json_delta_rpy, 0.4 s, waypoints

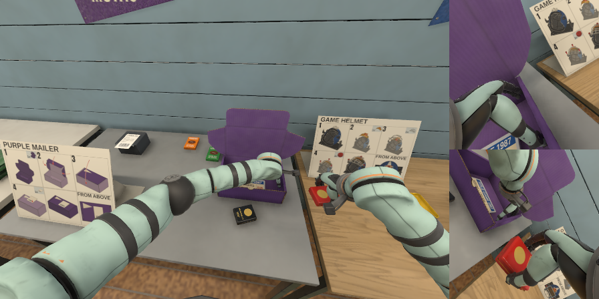R 462 -239 159, 5 -20 -98, 98 22 1, 53, tips 13 7 105, 18 72 105, 3 73 105. L 601 -129 55, 1 -34 -94, -100 -5 0, 81, tips 13 8 103, 18 -89 104, 3 -90 105. Base. Head 9 35. Camera 146 12 598, 73 13 -67, 16 -99 -2

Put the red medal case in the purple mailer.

{"right": {"position": {"x": 0.0, "y": 0.1, "z": 0.2}, "grip": 0.47, "thumb": {"thumb_x": 0.0, "thumb_y": 21.0, "thumb_z": -3.0}, "index": {"index_x": -0.7, "index_y": -13.5, "index_z": -1.0}, "middle": {"middle_x": 0.2, "middle_y": -7.2, "middle_z": -0.9}}, "left": {"position": {"x": -11.1, "y": 14.8, "z": 27.7}, "rotation": {"roll": -0.4, "pitch": -0.2, "yaw": 0.0}, "thumb": {"thumb_x": 0.4, "thumb_y": 0.6, "thumb_z": 1.7}, "index": {"index_x": 0.3, "index_y": 0.2, "index_z": 0.1}, "middle": {"middle_x": 0.0, "middle_y": 0.2, "middle_z": 0.0}}}
